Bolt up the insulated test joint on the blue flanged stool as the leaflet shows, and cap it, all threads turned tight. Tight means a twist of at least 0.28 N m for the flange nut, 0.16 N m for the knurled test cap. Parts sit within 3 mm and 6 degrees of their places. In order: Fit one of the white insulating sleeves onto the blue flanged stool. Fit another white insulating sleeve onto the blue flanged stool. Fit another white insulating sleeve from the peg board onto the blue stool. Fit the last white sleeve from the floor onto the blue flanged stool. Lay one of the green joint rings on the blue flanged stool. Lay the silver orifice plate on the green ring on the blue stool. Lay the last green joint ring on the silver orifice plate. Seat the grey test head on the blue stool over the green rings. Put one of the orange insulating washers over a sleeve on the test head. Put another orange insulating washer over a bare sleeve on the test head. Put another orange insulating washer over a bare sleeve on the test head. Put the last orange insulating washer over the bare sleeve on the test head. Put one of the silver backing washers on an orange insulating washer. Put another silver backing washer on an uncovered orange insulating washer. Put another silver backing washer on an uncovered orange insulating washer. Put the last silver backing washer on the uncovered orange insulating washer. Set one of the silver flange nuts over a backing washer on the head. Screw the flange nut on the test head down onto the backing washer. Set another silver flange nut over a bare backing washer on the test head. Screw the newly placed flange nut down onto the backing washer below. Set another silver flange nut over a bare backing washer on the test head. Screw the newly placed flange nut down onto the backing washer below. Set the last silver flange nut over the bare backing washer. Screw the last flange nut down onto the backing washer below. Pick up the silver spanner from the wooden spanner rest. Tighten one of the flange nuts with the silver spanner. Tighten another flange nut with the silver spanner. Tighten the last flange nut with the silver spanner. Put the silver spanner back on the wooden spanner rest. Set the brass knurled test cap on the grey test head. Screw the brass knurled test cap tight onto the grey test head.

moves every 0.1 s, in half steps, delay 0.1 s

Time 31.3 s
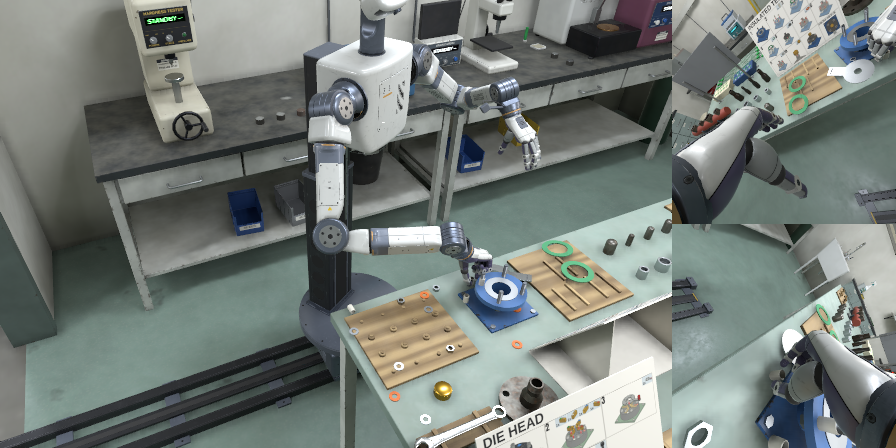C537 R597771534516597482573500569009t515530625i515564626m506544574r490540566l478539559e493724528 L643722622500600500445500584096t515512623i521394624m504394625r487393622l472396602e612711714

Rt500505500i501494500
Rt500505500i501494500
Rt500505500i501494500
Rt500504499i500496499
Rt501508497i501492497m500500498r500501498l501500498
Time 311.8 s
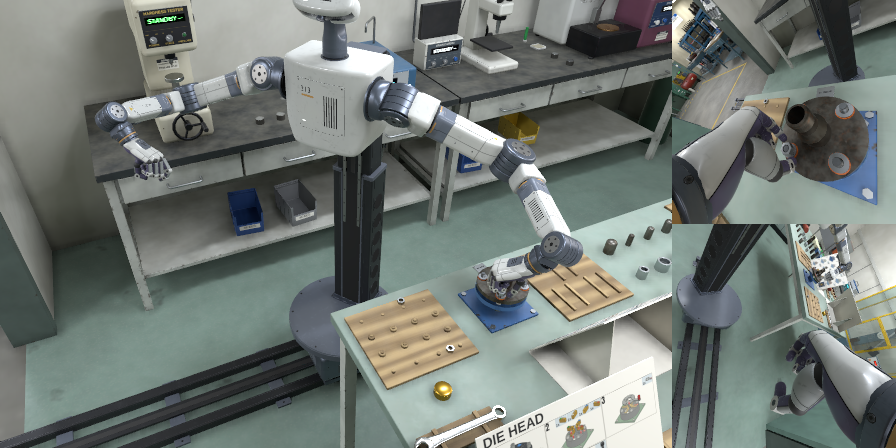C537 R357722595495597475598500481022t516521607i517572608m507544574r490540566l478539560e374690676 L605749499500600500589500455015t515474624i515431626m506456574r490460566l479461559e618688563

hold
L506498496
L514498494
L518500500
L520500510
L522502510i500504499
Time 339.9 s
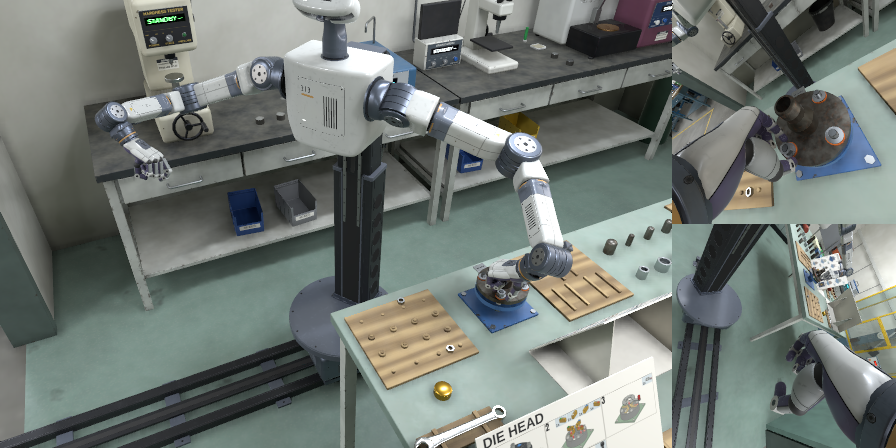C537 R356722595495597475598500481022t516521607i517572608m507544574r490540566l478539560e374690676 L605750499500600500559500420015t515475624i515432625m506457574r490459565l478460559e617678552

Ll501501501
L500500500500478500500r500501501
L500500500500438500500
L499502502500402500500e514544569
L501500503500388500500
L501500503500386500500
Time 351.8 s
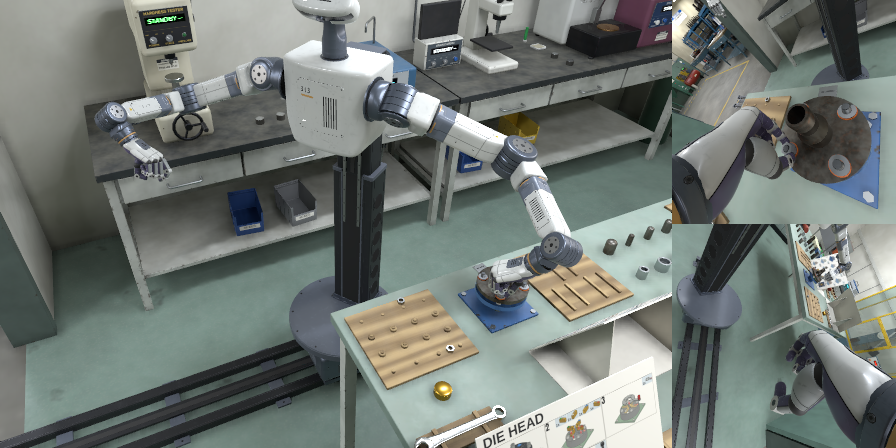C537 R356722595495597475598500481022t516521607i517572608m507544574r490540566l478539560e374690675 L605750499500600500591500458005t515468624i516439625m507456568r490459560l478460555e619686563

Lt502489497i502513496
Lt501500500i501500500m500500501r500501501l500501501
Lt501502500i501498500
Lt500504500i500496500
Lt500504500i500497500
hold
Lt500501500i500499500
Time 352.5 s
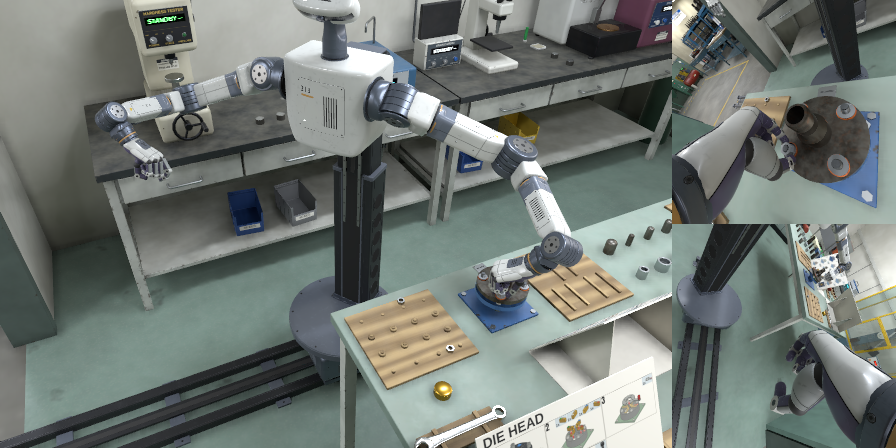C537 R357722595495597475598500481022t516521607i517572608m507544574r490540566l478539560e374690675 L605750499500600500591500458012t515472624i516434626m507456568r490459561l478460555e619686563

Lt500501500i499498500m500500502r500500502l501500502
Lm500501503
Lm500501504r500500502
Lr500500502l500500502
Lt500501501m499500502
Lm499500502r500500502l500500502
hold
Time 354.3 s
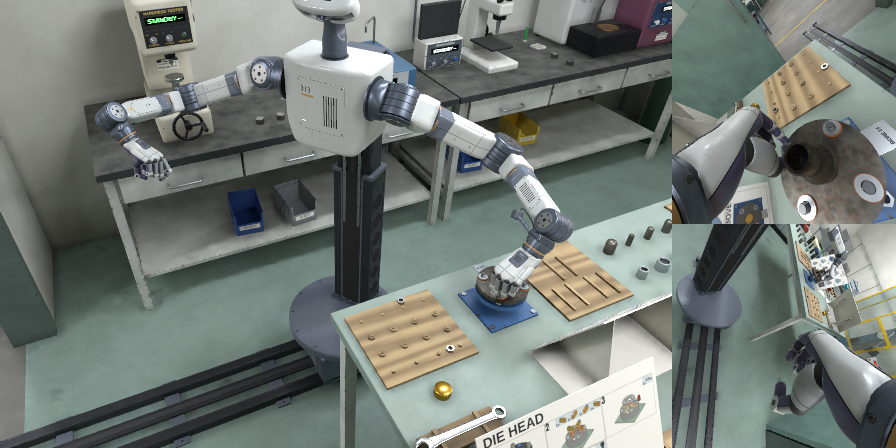C537 R356722595495597475598500480022t516521607i517572608m507544574r490540566l478539560e374690676 L605750499499600500589500545008t514470625i515436626m506457574r491459565l479461559e618696586

L500502500500514500500t501490497i502510497m500499498l500500498
L500500500500526500500t501489498i502510498m500500497r499500498
L500500500500534500500i502511497
L500502500501536498500t501488497i502513496m500500498r500500498l500500499
L500502500501536498500t501487496i502514496e508482466
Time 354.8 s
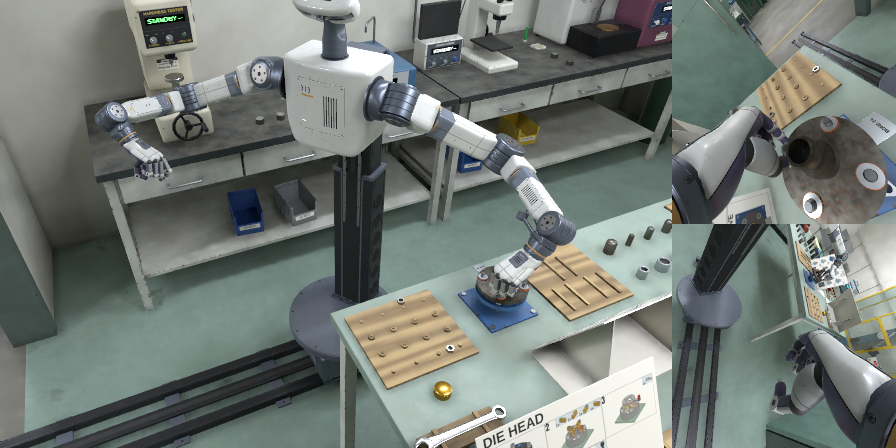C537 R357722595495597475598500481022t516521607i517572608m507544574r490540566l478539560e374690676 L605750499500600500596501530006t515468625i516438626m506456571r490460563l478460558e619695581

L500502500500536500500t501486495i502515495l501500499
L500502500500536500500t501485495i502516495m500500499
L500502500500536500500t501484495r500499499l500500499
L500502500500536500500t501482494i503518494m500500499
L500502500500534500500
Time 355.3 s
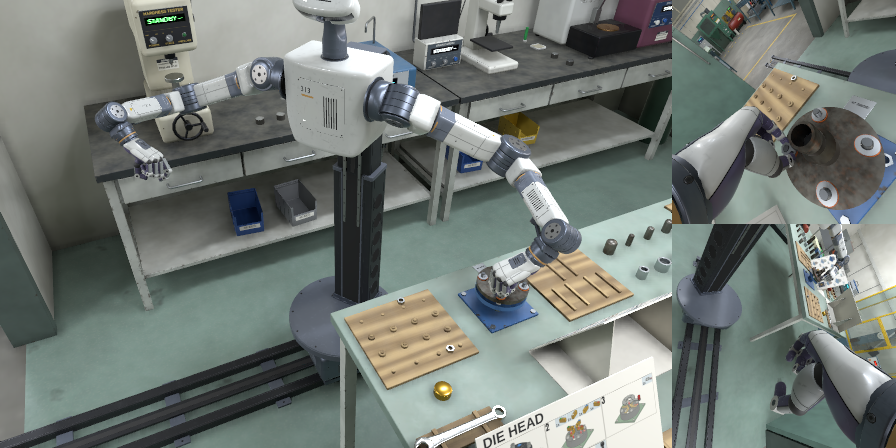C537 R356722595495597475598500481022t516521607i517572608m507544574r490540566l478539560e374690676 L605750499500600500600500499005t516468625i515438626m506456570r490459562l479460556e619691573

L500502500502534501500t501480494i504520493m500500499r500500499
L500502500502536501500t501479493i504520492l501499499
L502502501500536500500t501478492i503521491m500500499
L502502501500534500500t502477492i502522491m500500499e499482471
L500502500501522498500t503476491i503523491m500500499r500500499
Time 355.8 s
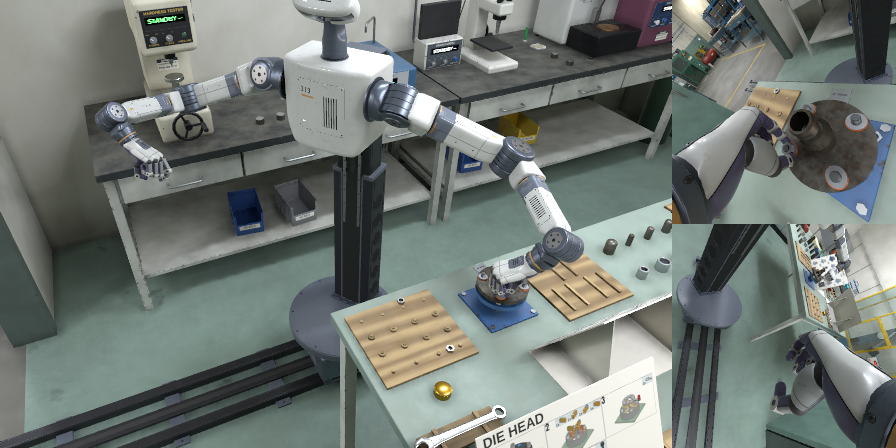C537 R356722595495597475598500481022t516521607i517572608m507544574r490540566l478539560e374690675 L605750499499600500595501470005t514467625i515439626m506456569r490459561l479460555e619688565

Lt503475490i504524490m500500499l500500499
Lt503474490i505525490m500500499
Lt502480493i500520492
Lt505494499i495506498
Lt505502500i501498500m500500501l500500501
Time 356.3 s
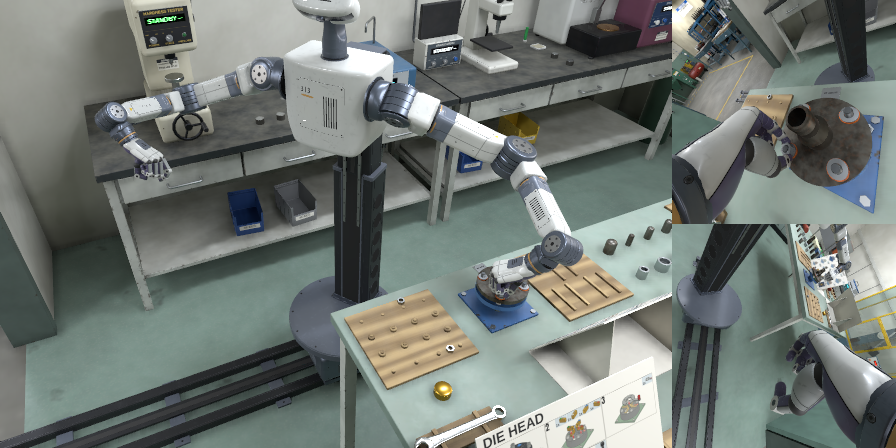C537 R356722595495597475598500481022t516521607i517572608m507544574r490540566l478539560e374690675 L605750499500600501593500463004t510467624i515439626m506456567r490459560l479460554e619687564

Lt505504500i500496500
L501502498t503505500i499495500
Lt502507500i499494500m500500502r500500502l500500502
Lm500501504r500501504l501501503
Lt501502500i500498500r500501505
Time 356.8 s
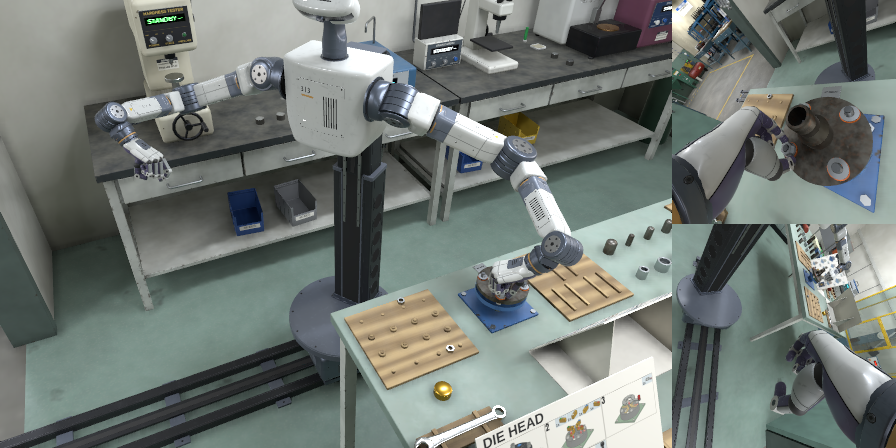C537 R357722595495597475598500481022t516521607i517572608m507544574r490540566l478539560e374690676 L605750499500600500593500464015t515474624i515432626m506456570r490459561l478460556e619687564

Lt500499500m500500503r500501503l500501503
Li500501500m500500502r500500502
Ll500500501
Lm500500501
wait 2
L500500500500460500500
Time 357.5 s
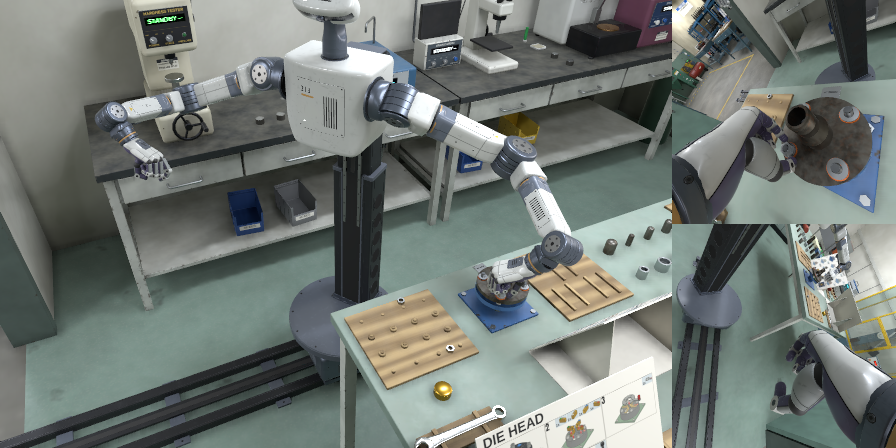C537 R357722595495597475598500481022t516521607i517572608m507544574r490540566l478539560e374690676 L605750499500600500593500464015t515474624i515432626m506457574r491460566l479461559e619687564

L500500500500420500500e503532572
L501500503500396500500
L501498503498402499500t500495500i500506500
L500500500497434501500
L500500500499472502500i500506500
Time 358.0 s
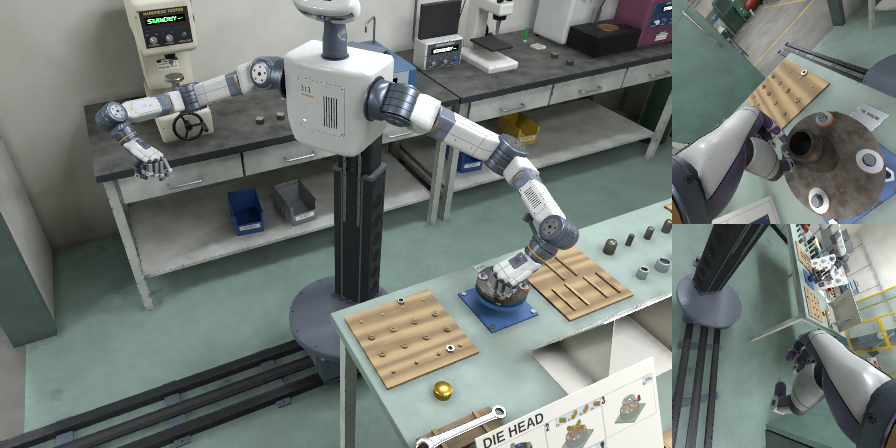C537 R357722595495597475598500480022t516521607i517572608m507544574r490540566l478539560e374690676 L605750499500600500596500528011t515472624i515435626m506457574r491460566l479461559e619694579

L499500497500494500500t500496500i500501499
Lt500493498i501510497
Lm500500499r499500499l500500499
L502500501500502500500m500500498r499500498
L500502500500514500500t500493498i501509498m500500498l500500498
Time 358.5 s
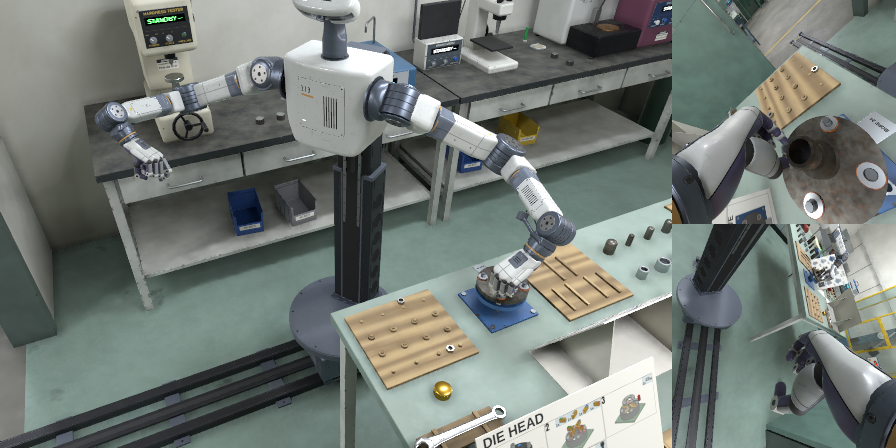C537 R356722595495597475598500480022t516521607i517572608m507544574r490540566l478539560e374690676 L605750499500600500594500534007t515469624i515438625m506456573r490460565l479461559e618695583

L500502500500526500500t501492498i502510497m500500498r500499498e505486476
L500500500500534500500t501491498i502511497m500500498
L502500501500536500500t501489497i502512497m500500498l501500499
L502500501500536500500
L502502501500536500500t500486496i502515495m500500499r500500499l500499499
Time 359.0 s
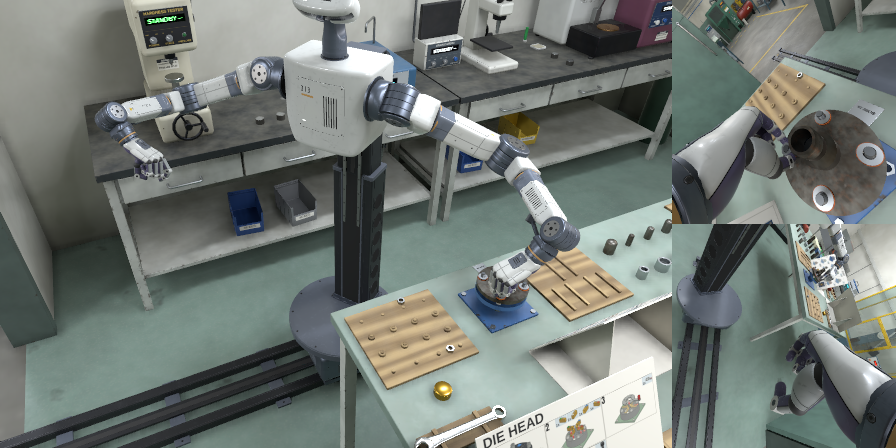C537 R356722595495597475598500480022t516521607i517572608m507544574r490540566l478539560e374690676 L605750499500600500600500508006t516469624i516439626m506456570r490459563l479461557e619692576

L502502501500536500500i502516494m500500499
L500502500500536500500t501485495i503517494r500500498l500500499
L500502500500534500500t501483495i503518494m500500499
L502500501500534500500t501482494i503519493m500500499
L502500501500534500500
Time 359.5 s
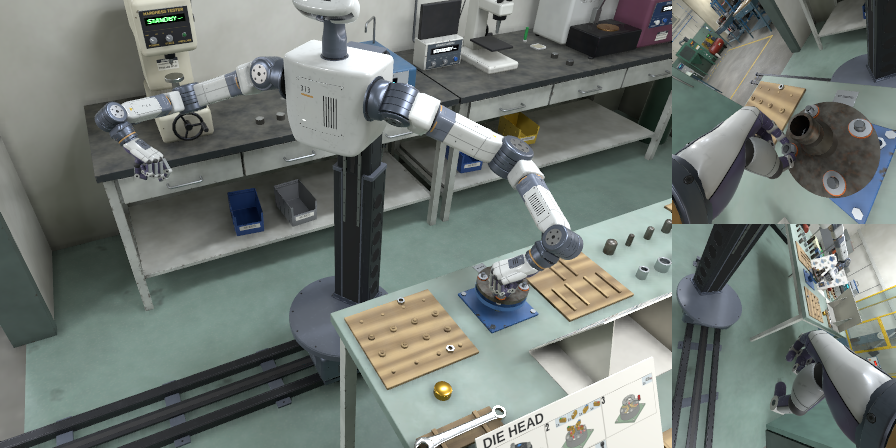C537 R356722595495597475598500481022t516521607i517572608m507544574r490540566l478539560e374690676 L605750499500600499598500479005t515468624i515439626m507456569r490459561l478460556e619689568

L501502498501536498500t502480493i504521492m500500499l500499499e501476465
L501502498501536498500i504522491
L502502501500534500500t502478492i504523491m500500499r500499499
L502502501500522500500i504524490m500500499
Lt502476491i505525489
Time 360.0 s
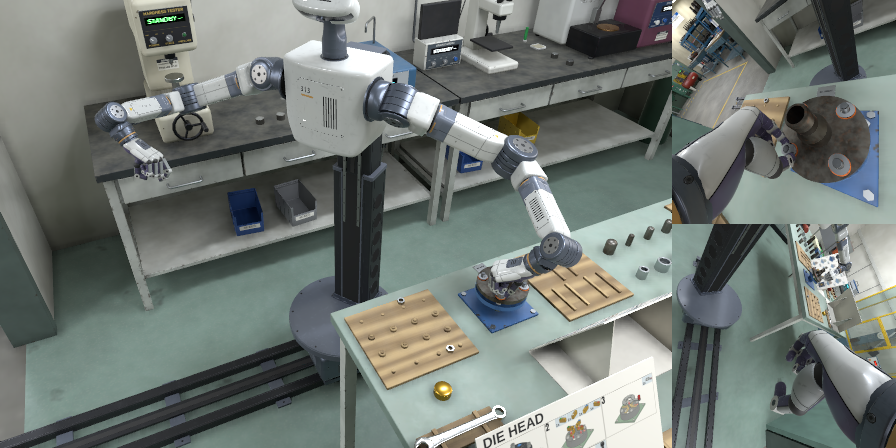C537 R356722595495597475598500481022t516521607i517572608m507544574r490540566l478539560e374690676 L605750499500600500589500454005t515468624i515439626m507456568r490459560l478459555e619686562

hold
Lt502481493i504520492m500500499r500500499
Lt501493498i501507498m500500499r500500499
Lt500501500i500499500m500500501r500500501
Lt500503500i499497500m500500501r500500501
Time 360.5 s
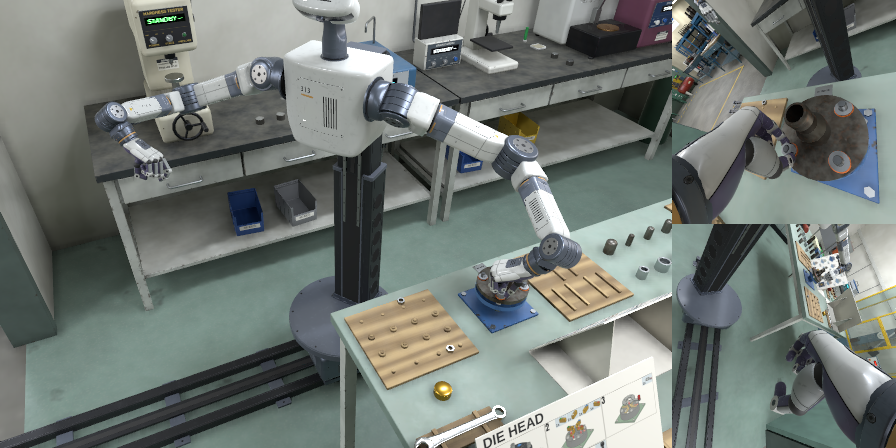C537 R356722595495597475598500481022t516521607i517572608m507544574r490540566l478539560e374690675 L605750499500600500588500452006t515469624i515438626m507456567r490458560l478459555e619685561

Lt500505500i499496500
Lt500506500i499494499m500500502r500500502l500500502
Lr500502503
Lt500501500i500497500m500500502r500502503
Li500500501m499500502r500501503l500500502
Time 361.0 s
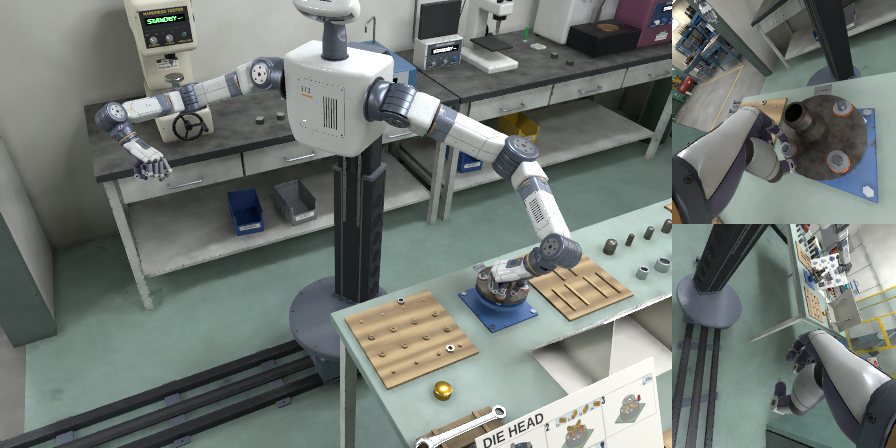C537 R357722595495597475598500481022t516521607i517572608m507544574r490540566l478539560e374690675 L605750499500600500588500453016t515475624i515431625m507456570r490460563l478459556e619685561

Li500501500m499500502
Lm500500502
Lm500500502r500500501l501502502
Lm500500502
Lm500500502l501501501
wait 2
L500500500500464500500
L500500500500428500500
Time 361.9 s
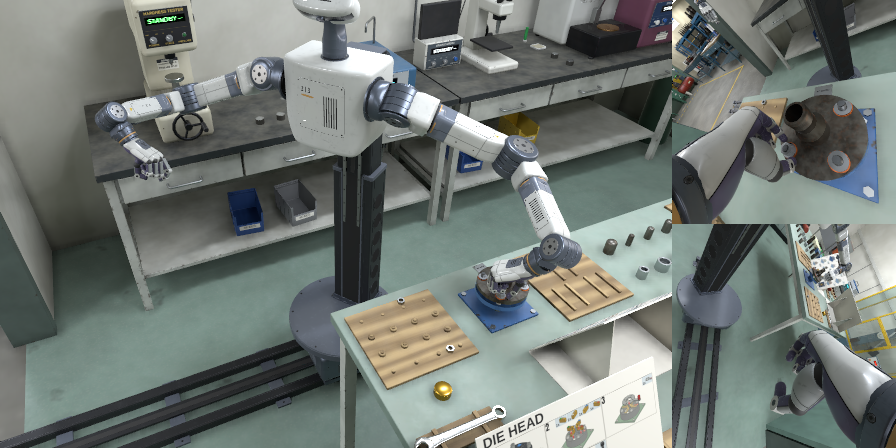C537 R356722595495597475598500480022t516521607i517572608m507544574r490540566l478539560e374690676 L605750499500600500591500458015t515474624i515432625m506456574r490460566l479461560e619686563

L501500503502404501500e504540584
L502498501500404500500
L500500500500402500500
L498500499498408499500t500496500i500504500e493528588
L500498500499440502500
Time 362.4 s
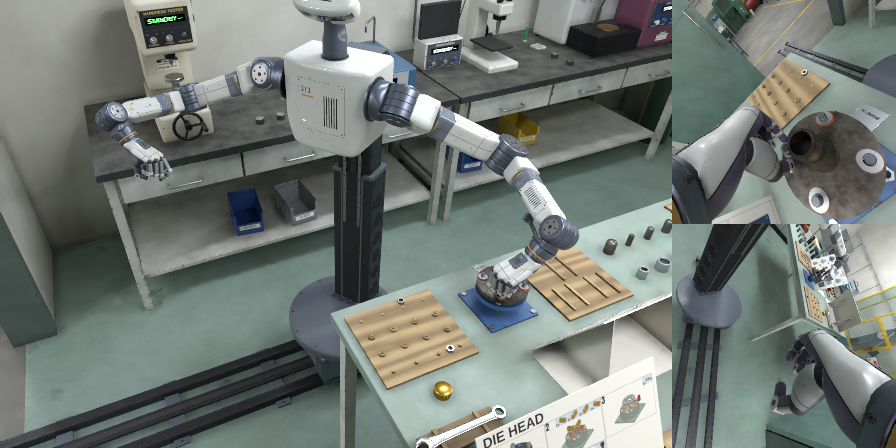C537 R357722595495597475598500480022t516521607i517572608m507544574r490540566l478539560e374690676 L605750499500600501596500530015t515474624i515432625m506456574r490460566l479461560e619694579

L500498500i500504500
Lt500497500i500504500
L498502499498500499500t500497500i500504500
Lt500499500i500500501
L500500500500500500500t501490497i502510497m500500499r500499499l500500499
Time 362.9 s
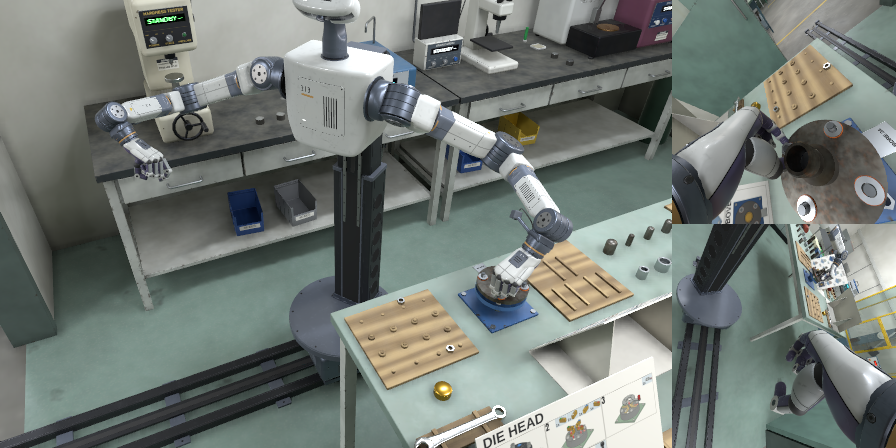C537 R356722595495597475598500481022t516521607i517572608m507544574r490540566l478539560e374690676 L605750499500600500588500547008t515470624i515437626m506456574r490460566l479461560e618696587

Lt501494498i501507498m500500498r500499498l500500498
L500502500500502500500t501492498i501509497
L500502500500514500500t500492498m500500498r500500498
L500500500500526500500t500490498i501510497m500500498l500499499
L500500500500534500500t501489498i502511497
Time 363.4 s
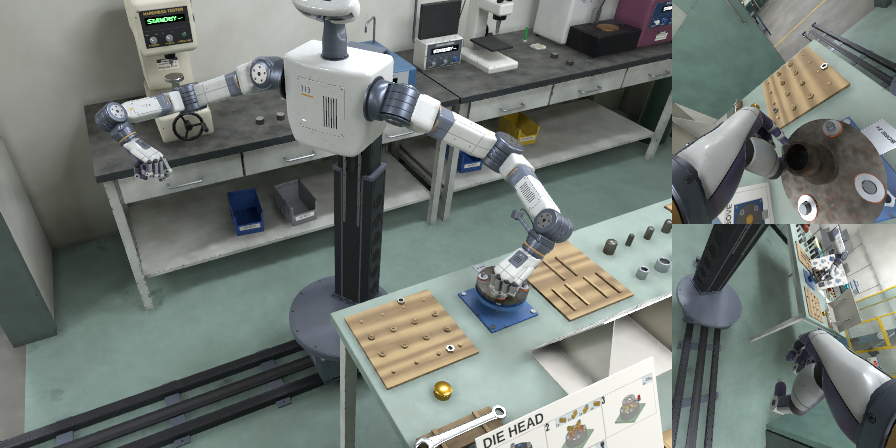C537 R356722595495597475598500480022t516521607i517572608m507544574r490540566l478539560e374690676 L605750499500600500591500542006t515469624i515438625m506456572r490459563l479461558e618696586

L500502500500534500500t501488497i502512497r500500499l500500499
L500502500500536500500t501487496i502513496m500500499
L500502500500536500500t501486495i503515495r500500499
L500502500501536498500t501484495i503516494m500500499l500500499
L500502500503534499500t501483495i503517494m500500499r500499499
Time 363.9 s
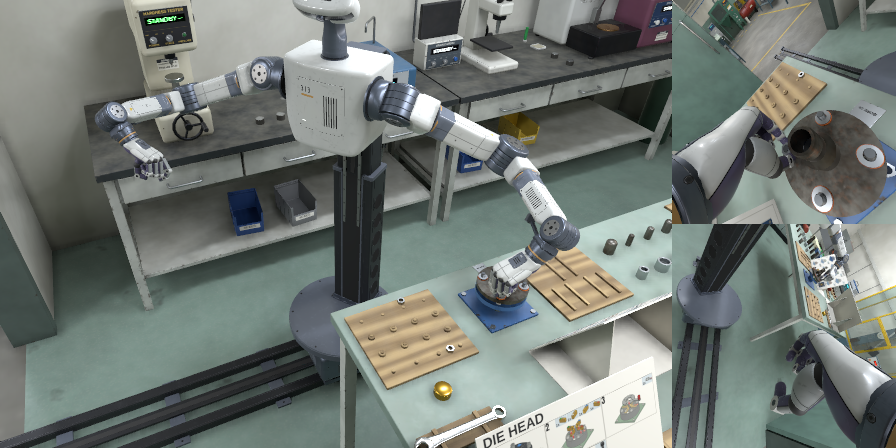C537 R356722595495597475598500481022t516521607i517572608m507544574r490540566l478539560e374690676 L605750499500600499599500513005t516468624i516439625m507456570r490460562l478461556e619693578

L500502500502536501500t501482494i502518493m500500499
L502502501500536500500e503480466
L502502501500536500500t502480493i503520493m500500499r500500499l501499499
L500502500500534500500t502479493i504521492
L500502500500534500500t502478492i504522491m500500499
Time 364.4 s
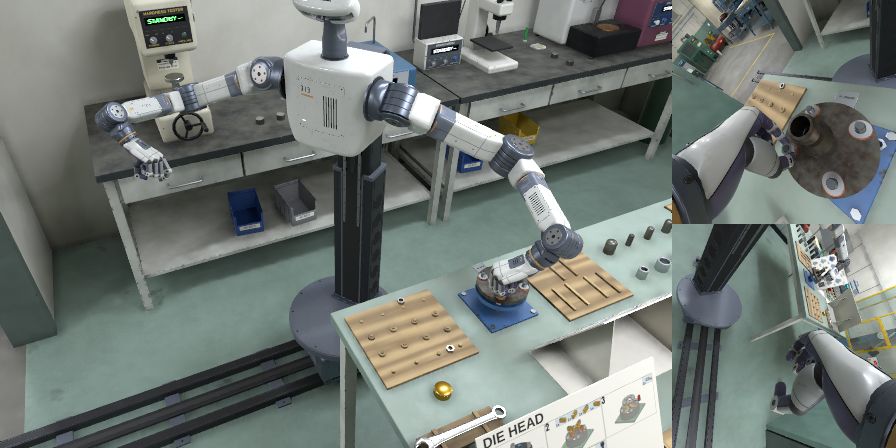C537 R356722595495597475598500480022t516521607i517572608m507544574r490540566l478539560e374690676 L605750499500600500599500483005t515468624i515439625m507456569r490459561l479460555e619689570

L502502501500532500500
L502502501500522500500t502476491i504524490m500500499r499500499
Lt503475490i505525489m500500499l500500499
hold
Lt502480493i504520492
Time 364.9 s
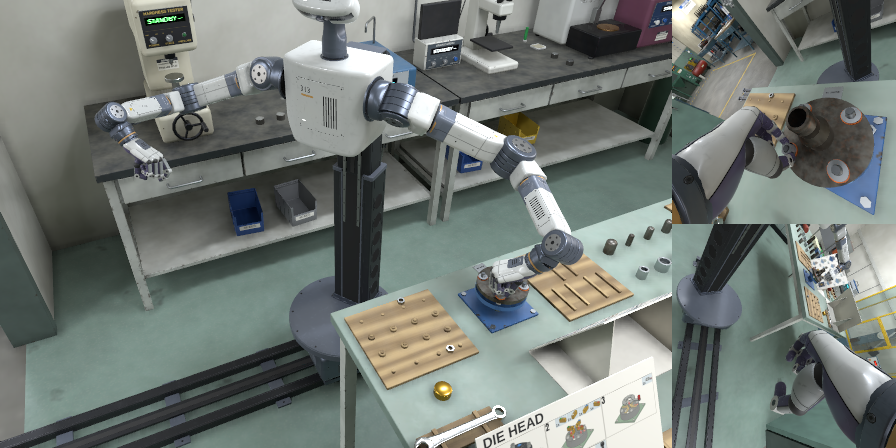C537 R356722595495597475598500481022t516521607i517572608m507544574r490540566l478539560e374690676 L605750499500600500594500466005t516467624i515439625m507456567r490459560l479460554e619687565

Lt500493498i501507498
Lt500501500i500499500l500500501
Lt500503500i499497500
Lt500505500i499496500
Lt500506500i500495500m500500502r500500502l501501502
